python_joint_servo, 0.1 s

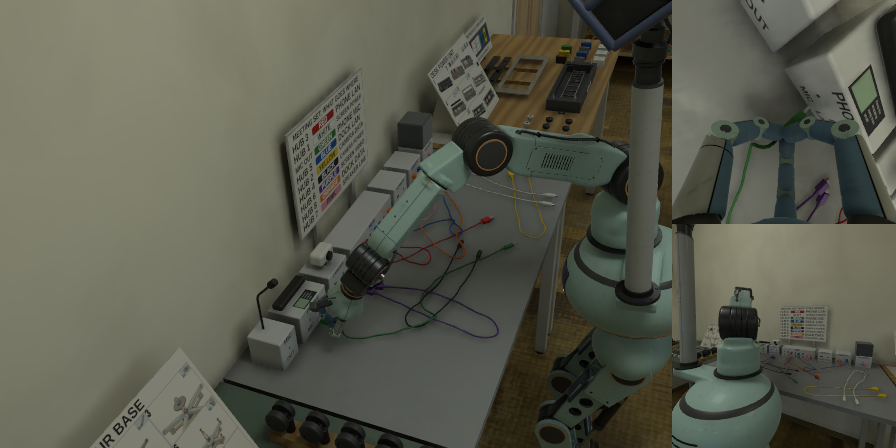R joints -40 58 74 133 -32 -38, 574 384 845, 46 -5 -89, 36 -91 23, 1, tips 0 -8 133, 7 4 129, -6 7 134. Torso joints 303. Base. Camera -65 1486 1977, 40 -73 -55, -90 -42 -9
arm.servo_j([-0.690, 1.013, 1.283, 2.325, -0.559, -0.660])
arm.gripper.move(0.001)
arm.move_thumb(0.000, -0.008, 0.133)
arm.move_index(0.007, 0.004, 0.129)
arm.move_middle(-0.006, 0.007, 0.134)
torso.move(0.303)
base.move(0.000, 0.000, 0.000)

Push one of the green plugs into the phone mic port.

arm.servo_j([-0.690, 1.017, 1.277, 2.316, -0.563, -0.647])
arm.gripper.move(0.000)
arm.move_thumb(0.000, 0.000, 0.128)
arm.move_index(0.003, 0.001, 0.127)
arm.move_middle(0.004, -0.003, 0.125)
